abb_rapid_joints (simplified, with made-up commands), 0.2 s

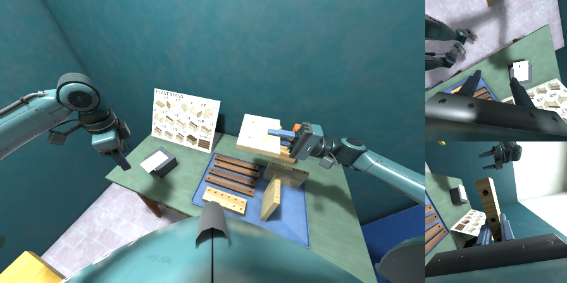R joints 20 69 -35 109 164 -42 -10, 439 -183 340, 31 95 0, -1 0 100, 18. L joints 64 61 -54 121 86 -107 -8, 383 267 303, 0 0 -100, 89 45 0, 64. Torso joints 493. Base. Head 0 45. Camera 111 0 643, 71 0 -71, 0 -100 0
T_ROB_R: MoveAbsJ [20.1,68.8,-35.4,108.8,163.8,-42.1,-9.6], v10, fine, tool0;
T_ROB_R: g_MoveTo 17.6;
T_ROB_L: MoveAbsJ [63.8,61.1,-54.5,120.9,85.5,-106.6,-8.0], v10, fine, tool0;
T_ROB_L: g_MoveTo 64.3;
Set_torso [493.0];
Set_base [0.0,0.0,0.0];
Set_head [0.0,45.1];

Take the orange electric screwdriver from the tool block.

T_ROB_R: MoveAbsJ [19.8,68.9,-35.1,108.7,164.2,-42.4,-10.0], v80, fine, tool0;
T_ROB_R: g_MoveTo 0.4;
T_ROB_L: MoveAbsJ [63.9,61.0,-54.5,121.1,85.5,-106.8,-7.7], v80, fine, tool0;
Set_base [-1.1,-3.3,-1.3];
